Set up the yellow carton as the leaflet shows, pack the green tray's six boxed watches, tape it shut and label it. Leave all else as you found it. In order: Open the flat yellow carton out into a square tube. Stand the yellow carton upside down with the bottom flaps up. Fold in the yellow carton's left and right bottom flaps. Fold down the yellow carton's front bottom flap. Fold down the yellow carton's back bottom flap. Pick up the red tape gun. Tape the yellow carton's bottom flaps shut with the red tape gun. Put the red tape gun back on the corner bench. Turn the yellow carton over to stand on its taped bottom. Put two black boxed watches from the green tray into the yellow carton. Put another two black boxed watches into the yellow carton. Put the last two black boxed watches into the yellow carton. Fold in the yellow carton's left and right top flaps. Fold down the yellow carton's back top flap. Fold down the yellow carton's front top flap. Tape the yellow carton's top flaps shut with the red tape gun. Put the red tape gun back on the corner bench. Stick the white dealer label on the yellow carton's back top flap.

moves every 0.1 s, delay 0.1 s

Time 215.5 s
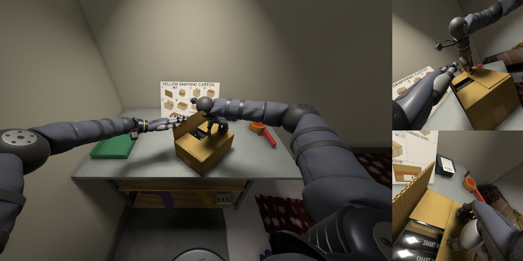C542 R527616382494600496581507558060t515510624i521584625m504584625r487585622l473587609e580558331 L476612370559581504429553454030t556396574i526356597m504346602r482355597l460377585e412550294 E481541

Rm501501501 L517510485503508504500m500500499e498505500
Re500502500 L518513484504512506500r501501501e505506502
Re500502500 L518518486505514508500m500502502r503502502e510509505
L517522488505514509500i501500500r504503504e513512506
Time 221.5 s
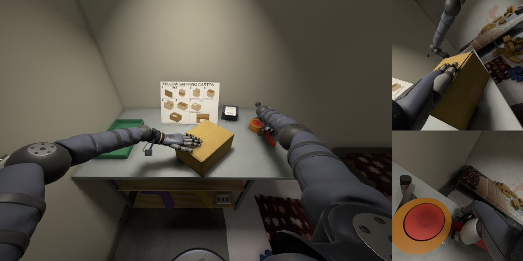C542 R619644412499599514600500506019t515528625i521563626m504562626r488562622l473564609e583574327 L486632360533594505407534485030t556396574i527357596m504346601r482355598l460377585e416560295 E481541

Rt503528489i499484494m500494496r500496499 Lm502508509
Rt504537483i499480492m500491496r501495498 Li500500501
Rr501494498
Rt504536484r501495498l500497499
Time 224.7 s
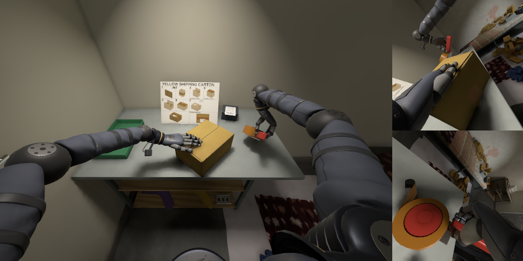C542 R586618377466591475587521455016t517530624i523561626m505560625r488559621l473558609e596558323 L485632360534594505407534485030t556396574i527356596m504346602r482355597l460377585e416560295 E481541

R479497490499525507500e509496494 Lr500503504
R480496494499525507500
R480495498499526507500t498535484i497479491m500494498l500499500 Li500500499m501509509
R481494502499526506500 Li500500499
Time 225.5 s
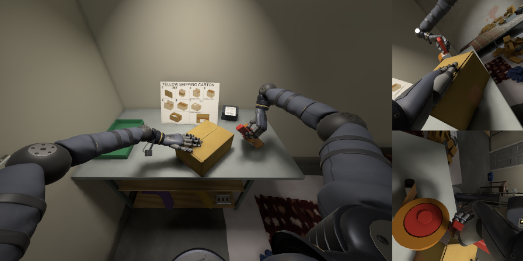C542 R569613377443582508529529409016t517530624i524561626m505560625r488559621l473558609e601558319 L486633360534594505407534485029t556396574i527357598m504347602r482355598l460377585e416560295 E481541

R484486516500525507500
R484485518500524508500 Li500499498
R485484521501524509500 Li500499497
R485484524502523510500 Li500499497
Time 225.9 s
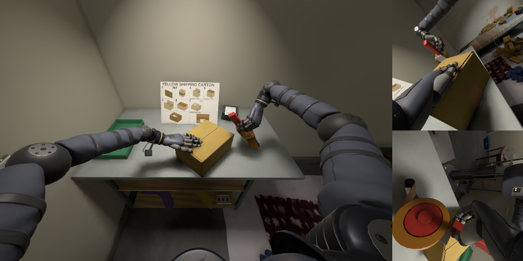C542 R561607385441576528492529405016t517530624i524561626m505560625r488559621l473558609e602559319 L486633360534594505407534485029t556396574i527357598m504347602r482355598l460377585e416560295 E481541

R487483525504522512500 Li500499496
R487483525505520514500 Li500498495
R488483525507518517500t497535484i496478491m500495498l501498499 Li500497494
R488483525508515519500 Li500499500
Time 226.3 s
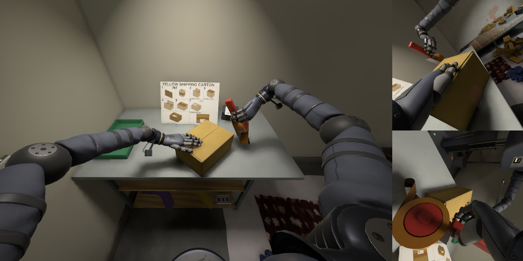C542 R556600396440562550458528414016t517530624i524561626m505560625r488559621l473558609e603560318 L486633360534594505407534485030t556396574i527356594m504347602r482355597l460377585e416560295 E481541

R490484524510512520500
R491485523511509521500 Li500502504m502509509
R493486522512506522500 Li500502503
R493488519512504521500t496534484m501494498l500501500
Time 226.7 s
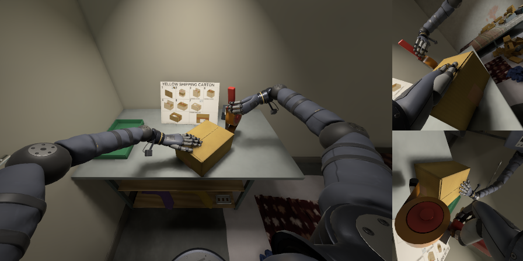C542 R551592407435535567436523427016t517531624i520562626m504561625r487559621l473557608e605564316 L486633360534594505407534485030t556396574i527355595m504346602r482355597l460377585e416560295 E481541

R496493512508502513500 Li500501501
R498497504
Li500499499
Li500500499
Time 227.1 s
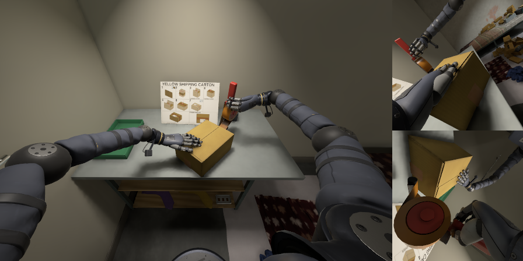C542 R550589411432518572431519430016t516531624i520562626m505561625r487559621l473558609e602568317 L486633360534594505407534485030t556396574i527356596m505346602r482355597l460377585e416560294 E481541

Li500501501
Lm501509510
hold
hold
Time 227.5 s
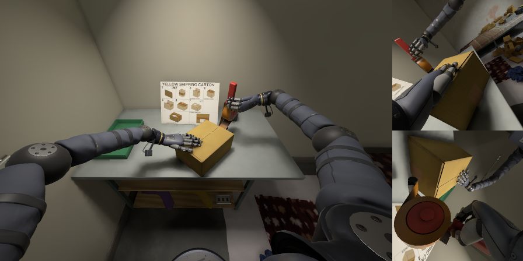C542 R550589411432518571431519430016t516531624i520562626m505561625r487559621l473558609e602568317 L486633360534594505407534485030t556396574i527356596m505346602r482355597l460377585e416560295 E481541

Lm501510510
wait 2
R496499496495502505500t496533485m500494498r501496498l500499500 Li500501501m501509509
R492500493490504510500
R490501491489504512500
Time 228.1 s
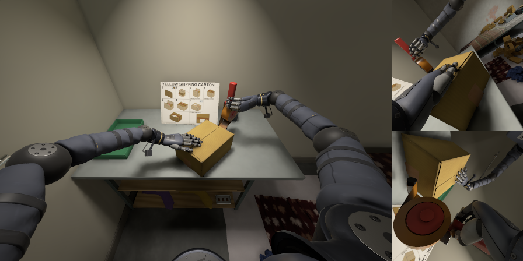C542 R549589410433518572429512431016t516531624i520562626m505561625r488560621l473558609e603569316 L486633360534594505407534485030t556396574i527356597m504346602r482355597l460377585e416560294 E481541

R491500492489504513500
R490500492488504513500
R490500492488504512500i500482492r501496498l500496499
R491498492490503511500i500485494m500496499 Lm501510509
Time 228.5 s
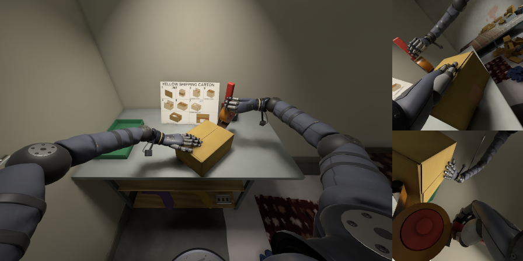C542 R545590407434518573425487435017t510527624i520557625m505560625r488562622l473562610e606572313 L486633360534594505407534485030t556396574i527356597m504346602r482355597l460377585e416560294 E481541

R493495494492502509500t505538484i499489495m500498499
R496493496495501505500t507539484i498492496m500499500r500496499
R498491498497500503500t509540484i499493497l498492498 Lm501510510
Rt511540484i500494497l497491498 Li500501501m501509510
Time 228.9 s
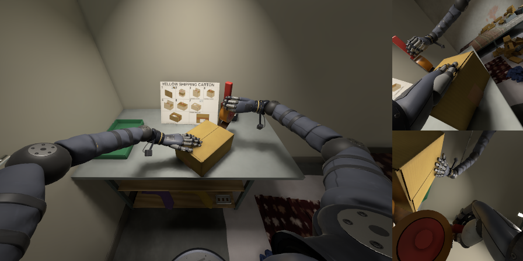C542 R543588405435518574424475439017t506525624i520554623m505560625r489563622l474566610e608574310 L486633360534594505407534485030t556396574i527356597m504347602r482355597l460377585e416560294 E481541

Rt512540484l497491498
Rt513540484r500494498 Lm501510510
Rt513540484i499494498l496491498
R498498499t514540484
R497492499t515541483
R496485500498499502500 L500507498
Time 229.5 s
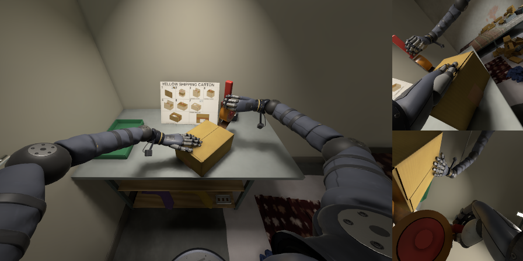C542 R543587405435518574424475439017t507525624i520554624m505560625r489564622l473566610e608573310 L486633360534594505407534485030t556396574i527357597m504347602r482355597l460377585e416560294 E481541

R496481500t516541483i500494498l495492499
R495481500r499495498
R494485497501499499500t517541483i500495498l494492499
R493489494505498494500l494491499 Lr500502503
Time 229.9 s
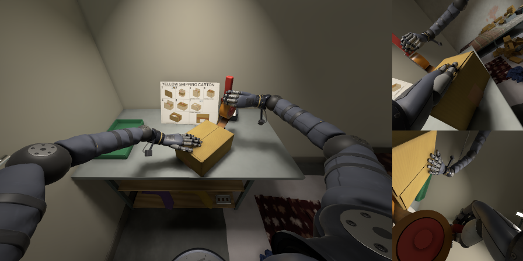C542 R542581406435518573425475439017t508525624i520554624m505560625r488564622l473567610e608571311 L486633360534594505407534485030t556396574i527357597m505347602r482355597l460377585e416561294 E481541

R493493492509497491500t518542482
R493495491511497490500m499498499l494491499
R492497490511498489500i500493497 Lm500509510r500501502
R490497489511498488500i500491496l494492499 Lr500502502
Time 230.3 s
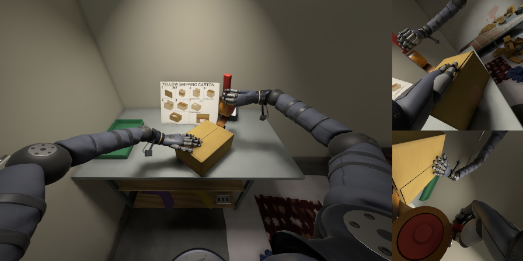C542 R540578403435517574424494435017t511526625i521556624m505560625r487563621l472564610e610568310 L486633360534594505407534485030t556396574i527357597m505347602r482355598l460377585e416561294 E481541

R488497486511498488500t514540482m500497499l494494499 Lr500502502
R485497483511497488500i499489496l493496499 Li500501502m500509509r500503503
R484498482511497488500 Lm500510510r500501502
R484498482511498488500i498488495
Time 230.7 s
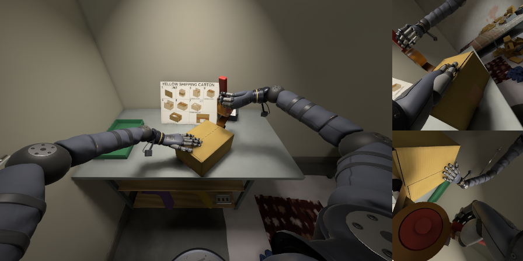C542 R536577398436516575427520434017t515527625i522558625m504561625r487562621l472561610e614565307 L486633360534594505407534486030t556396574i527356597m504347602r482356599l460377585e416561294 E481541

R483500482511498488500m500496498l495496499 Li500502502m501509508r500501501
R482501481510498489500i499486494 Li500503503r500501500
R482503481509499489500m500495498l497496499 Lr500501501
R481504480508499491500 Li500501500r500501501
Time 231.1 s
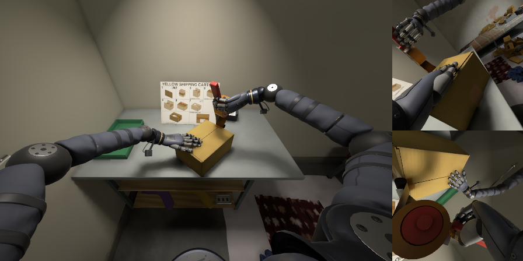C542 R529577391437515576435544438017t516529624i520559625m504561625r487562621l470561610e617562304 L486633360534594505407534485029t556396574i527357598m504347602r482355597l460377585e416561295 E481541

R481506481506499494500t509537483l498496499 Li501500500m501510510r500503502
R481508482e501497499 Lm501509509
R481510483498500501500l499495499e500499500 Li500500501m501510510
R479511483496500503500e499500502 Li500501501m501510511r501503503
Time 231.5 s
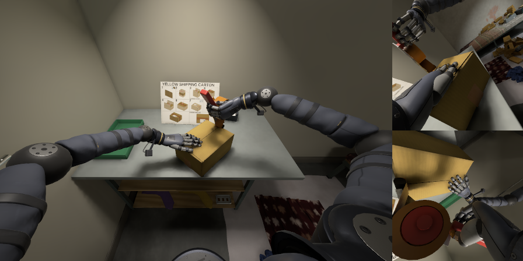C542 R521578383438513577441557443017t515529624i521559625m504561625r487562621l470562610e618560303 L486633360534594504407534485030t556396574i527356596m504347601r482356597l460377585e416561295 E481541

R478513481497500501500i499486495l500493498 Lr501502502
R477512479500500498500i499488496m500496499r501497499l501492498 Li500502502
R477511478501499497500i499490497l501490498 Li500501501
R479510479501499497500 L500505499m502510510
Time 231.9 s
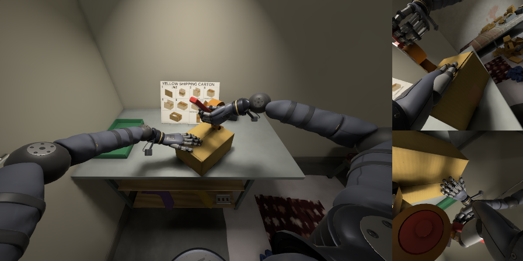C542 R512580375438513578441558444017t513527624i521557625m504561625r487563621l470564610e617558304 L486632360534594505407534485030t556396574i527356597m504346602r482356597l460377585e416560295 E481541

R486508487t513539483 L500496499
R494505495498500500500 L500486499r501501502e498486500
Ri500490496 L500478500r500501502e497483500
Rl501489497 L498476501m501506505r500499500e496482499
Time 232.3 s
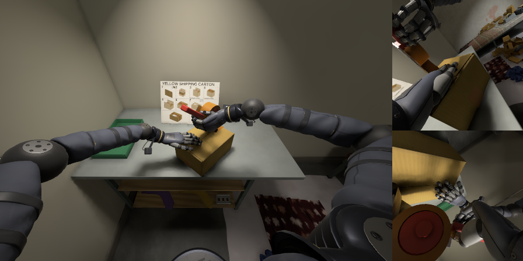C542 R506582369439513578444562446017t513527624i520557625m504561626r488563621l471565610e616558306 L486629359532595504407532485027t556396574i527357597m505352608r483357599l460377585e415557294 E481541

L488483507500499502500m500494494r499498498e497489500
Rr500497499 L478493514500498502500m499492492
L473498519500497501500m499491491
Rt514539482 L473500519500497501500
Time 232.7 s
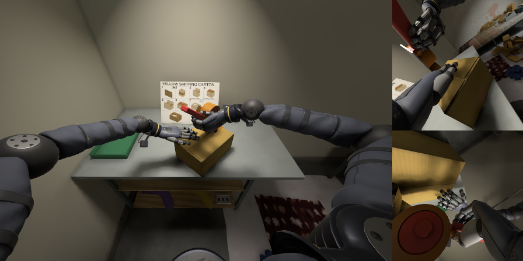C542 R506582369439513578444562446017t513527624i521557625m504561626r488563621l471564610e616558306 L481622363529595504406530484027t556396574i527357597m505351607r482356598l460377585e414553294 E481541

L473500518500497502500
L475499517500497502500
L484500511
Rl501489497
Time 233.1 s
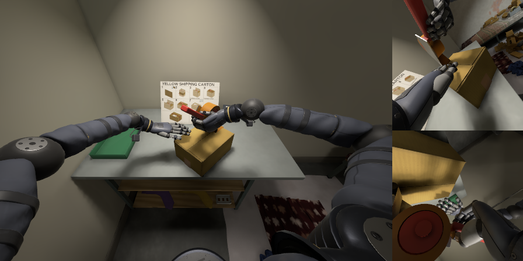C542 R506582369439513578444562446017t513527624i521557625m504561626r488563621l471564610e616558306 L470622370527596506406528480029t556396574i527357597m505347603r482355597l460377585e415556295 E481541

hold
L500500500
L499502500
Ri499491496 L499512501
Rt514539482 L499523501500501500500
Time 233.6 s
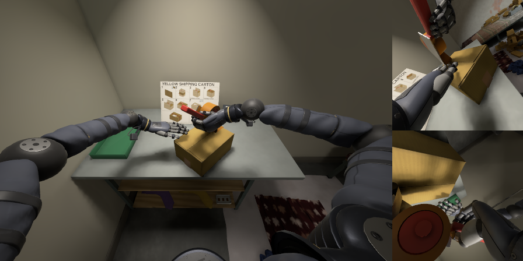C542 R506582369439513578444562446017t513527624i521557625m504561626r488563621l472564610e616558306 L468622371527596506406528480029t556396574i527357597m505347602r482355597l460377585e416557295 E481541

L500522500
Ri499491497r499497499 L500515500
L499510501
R499505499497500501500t515539482 L500510500
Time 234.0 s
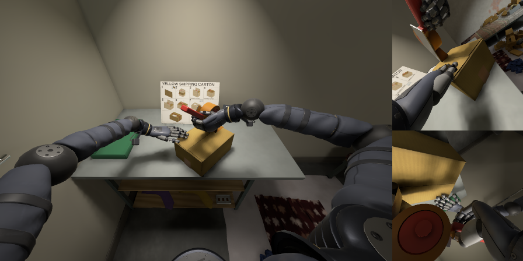C542 R506582369439513578444562446017t513527624i521557625m504561626r488563621l471564610e616558306 L468630371527596505406528480029t556396574i527357597m505347602r482355597l460377585e418563295 E481541

R492510490500500498500l502490497 Lr500500501
R483514481503500495500 Li500501501
R478515476504500494500
R477515476504500494500l500491498 Lm499503504r501500500
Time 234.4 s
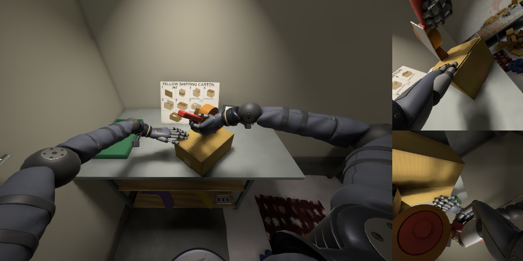C542 R503585365439512578447567448017t514527624i520557625m504561626r487564621l473565610e615558307 L468632371529596506406529480031t556396574i527356596m505345599r482354596l460377585e419565295 E481541

R477515477504500494500 L501504500m499504504
R477515478504500495500 Li500502502m499504505
R477516478504501495500 Lm500505505
R477516478504501495500 Li500502503m500505506
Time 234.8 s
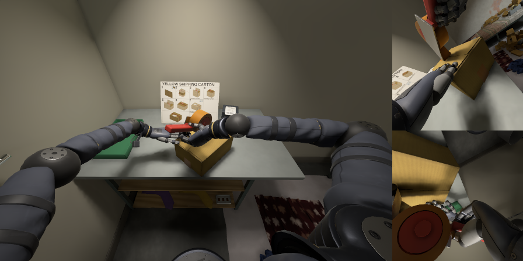C542 R493589355440511580455578456017t514527624i520557625m504561626r487564621l473565610e608561314 L468632371529596506406530480031t556396574i527356596m504345599r483353596l460377585e419565295 E481541

R478516478504500495500 Lr500501501
R478516478504500495500i500492497l499491498e471514517 L500504500m499505506
R478516477504500495500 Lm499506507r500502501
R477516478505500495500 Li500501501r500502502
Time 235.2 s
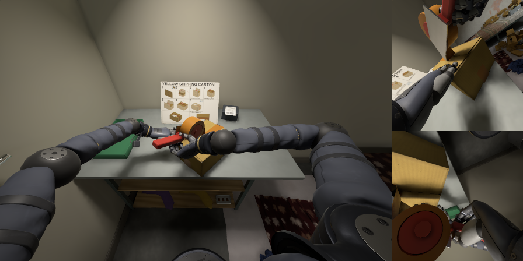C542 R484595346442508581463586464017t514527624i521557625m504561626r487564621l473565610e596568322 L468632371529595506407530481031t556396574i527356596m505345600r483354596l460377585e419565295 E481541

R478518478505500494500m500495498 Lr500503503
R479520480506500493500i499491497 Lm499506507r500503503
R480522481508500491500e457518509 Li499502502m499507507
R481523481508500491500e454499513 L500503500r500503503
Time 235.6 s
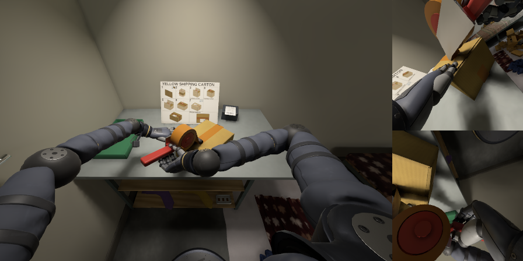C542 R475602337442505582473593475017t514527624i521557625m504561626r487564621l473566610e580575328 L468631371529595506407530481031t556396574i527356596m504345601r483355597l460377585e419565295 E481541

R484520484506500493500e448460519 L503498501499500503500i500502502m500507507r500503504
R489517490505500494500e449441518 L506492502499500504500i500502502r500503504
R493515494504500495500e456453509 L508487502499500504500i500501500m500506507
R493518493504501494500e457478501 L516485503499500505500i500499499r500498498
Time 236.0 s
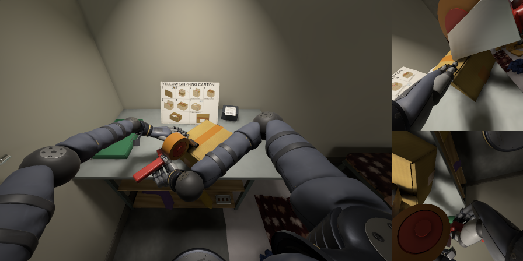C542 R468610330443502582487598488017t514527624i521558625m504561626r487564621l472565610e558564335 L469630371528596506406529481027t556396574i526358598m505350605r483358600l460377585e419563295 E481541

R491523490507501492500e453495497 L532487506498500507500m500499499r500497496
R490524490508500492500e458505494 L542492508498500509500i500498499m500495494e533497510
R494515494503500496500l498491498e479506496 L539499507498500508500m500494494e534505507
R499505498499500500500 L528506506499499505500m500496496e528511505
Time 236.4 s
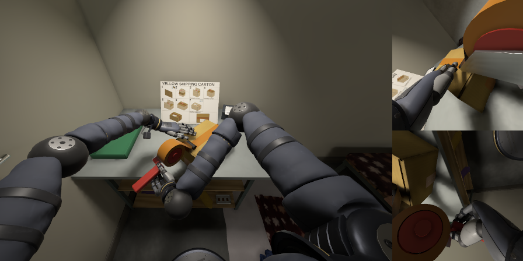C542 R464618326443498582500600502017t514527624i521558625m504561626r487564621l473565610e537559334 L480625373519598504404519481027t556396574i527357597m504351606r483356598l460377585e428559298 E481541

L515512503i500500499m500498498e517514502
Rl499490498 L504514501500500501500i500501500e509514500
R499500500 L499509500i500500499e503508499
Lr500501501
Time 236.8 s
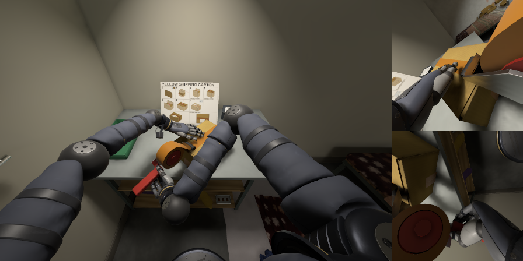C542 R464620326443498582502600503017t514527624i521558625m504561626r487564621l472565610e535560334 L487628375515599503403515480031t556396574i527356596m505344599r483355597l460377585e436564299 E481541

Li500501502m500503504r500501502
Lm500504505
R499503499499500501500
R497509496502501497500 Lm499505506
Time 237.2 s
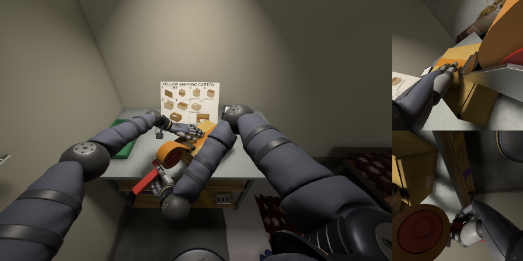C542 R464619326443498582502600503017t514527624i521558625m504561626r487564621l472565610e535559334 L487629375516599504403516480032t556396574i527356596m505344599r483354596l460377585e435565299 E481541

R495514493505501494500m501495497 Li500501501
R494516492507501493500r501497499
R495516493507501492500 Lm499505506
R496517494508502490500i499490496e481522489 Li500501501r499501502
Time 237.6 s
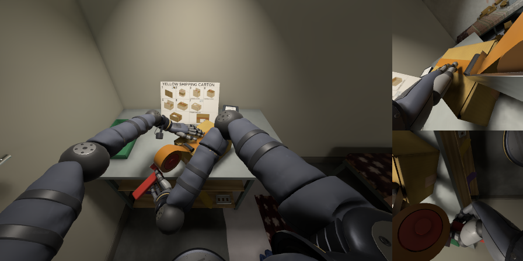C542 R462624323444496583511599513017t516528624i521558625m505561625r487564621l472564610e527564331 L488629375516599504403516480031t556396574i527356596m505344599r483355597l460377585e435565299 E481541

R497517496509503488500t512538483e485528488 Li500502502m499506506
R498517498509503488500i499488495m500494498e490530488 Lm499506506
R498518499508503489500i500486495l499491498e493529488 Lm499507507
R500518500508503489500t510535484m500493497e493524488 Lr500501501
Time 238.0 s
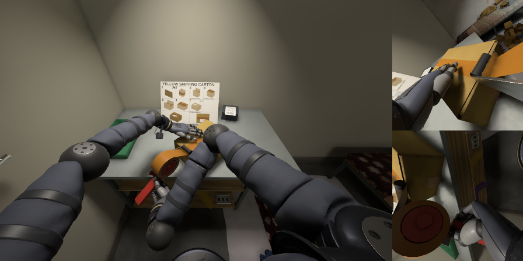C542 R461631321446493584530592527017t518530624i520561626m505562626r487564621l472563610e519574325 L488628375516599504403517480031t556396574i527357597m504345600r482355598l460377585e435565299 E481541

R501518501506502491500
R501518502503501495500t507534485i499483494m500492497l500492498 Lm500507508r500501501
R501518502 Lr500500499
R502518502499501500500e497506496
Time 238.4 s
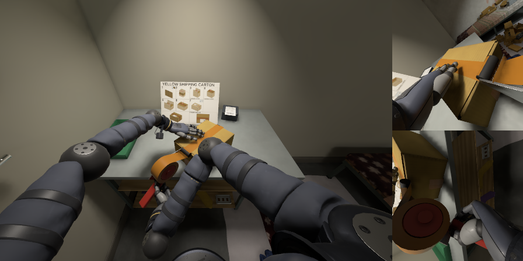C542 R460639321447492585544583535016t519531624i522561626m505562626r488563621l472561609e515583320 L488629375516599504403517480030t556396574i527357597m504346600r482356599l460377585e436565299 E481541

R502518503499501501500e497505496 Lm499508508
R502517505e498504497
R502517504t506534484r500498500l501492498e499505497 Lm500508509r500499498
R503518504e499506496 Lm500508509r500499497
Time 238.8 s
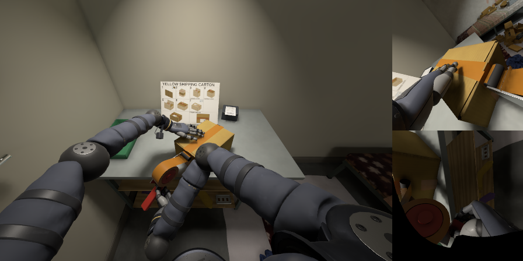C542 R460646321447492585544582536016t518530624i522561626m504562626r487562621l472561609e513586318 L488628375516599504403517480030t556396574i527357597m504346601r482356599l460377585e436565299 E481541

R503514504499501500500e500505497 Li501500500r500499497
R502507504e501502499 Lr500498496
Rt505535485i498484494r500497500l502492498e502499502 Lr500497495
R502500504 Lr500497494
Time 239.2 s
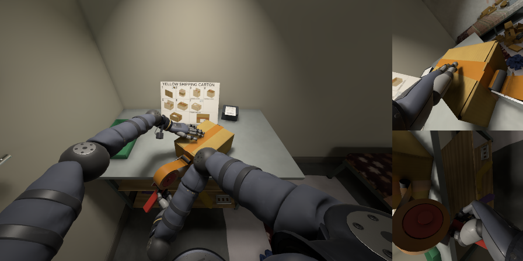C542 R461652321448492585546582536016t518530624i522561626m504561626r487562621l472561609e512589315 L488628375516599504403517480030t556396574i527357597m504346601r482356599l460377585e436565299 E481541

Li500499500r500496493
R500495503496500503500r501496499l503492498 Lm500509510r500496493
R495485500489499506500e515490515 Lr500497495
R491477498482498509500e524488521 Lr500498498
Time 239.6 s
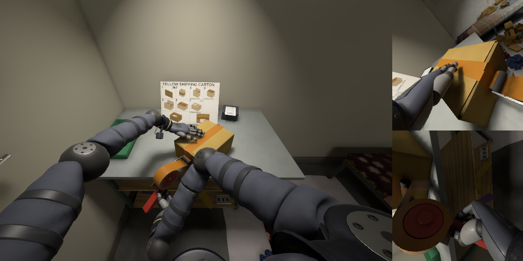C542 R460652321447493585545583534016t517530624i520561626m504561626r487562622l471560609e512588316 L488628375516599504403517480031t556396574i527356597m504345601r482354596l460377585e436565299 E481541

R489473497480498510500t504534485e528489521 Lm499510510
R489472499480498509500e528487520 Lr500499499
R491473501480498509500t500532485i500479492l503496498e526485518
R491474501479499508500t496529486i501475490m500491495r500496498l500502500e524482517 L498501499r500501501
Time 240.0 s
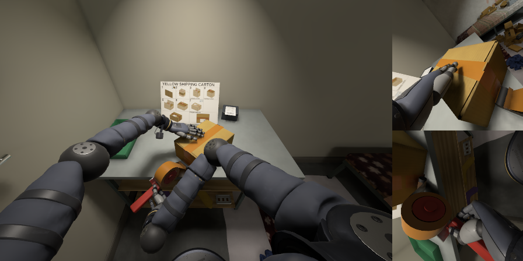C542 R456643319445509583534593512014t523535623i519566627m504562626r488559621l474554608e521584323 L488628375516599504403517480030t556396574i527356597m504346601r482352595l460377585e435565299 E481541

R492477503479500507500 L497490499m499510510
R493478505480500507500 L490481499499500502500e485490498
R494479505480500506500t495530485i498477491m501492496l501499500 L473479499500500499500r500502502e472496495
R495478505480500506500 L458482498501500496500m501496497
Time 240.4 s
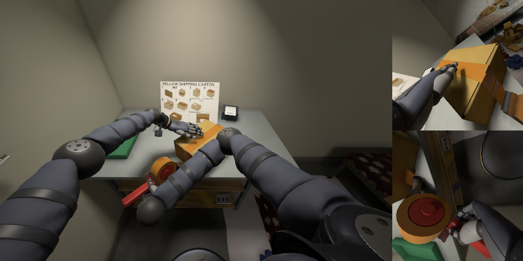C542 R452634319443528577523596483015t522533624i523564626m504561625r488558621l474557608e531578329 L486624375515599503403515480026t556396574i527356597m504354610r482354596l460377585e432562298 E481541

R496478506481499508500 L451486497501499494500m501492492
R499479508481499510500t496532486i499480493m500492497 L450487497501500494500
R501479509481498510500 L450489497501500494500m500496495
R501479510482498511500e535501502 L458491498501500495500
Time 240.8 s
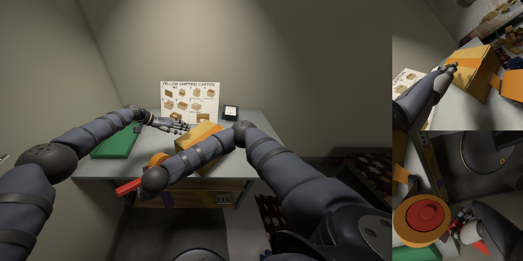C542 R451625322438542567513589456016t519531624i521562626m505561625r487560621l473558609e544574332 L468617374522597505405523480029t556396574i527356597m504349604r483355598l460377585e418562295 E481541

R500479511483500512500t496533485l502497499 L476495499500500497500
R500480512483502513500
R499479515485504514500
R499480516486506515500
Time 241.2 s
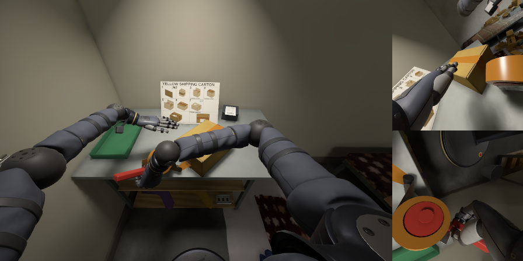C542 R451617326430546555499576435016t518530624i522561626m504561625r487560621l473558609e557574333 L456615374527596506406528480030t556396574i527356597m504347602r483355598l460377585e413562293 E481541

R498480515487507515500
R501477513488508516500
R507471509490509516500t495534485i498483494m500493497r501495498l502497499
R515465506491510517500
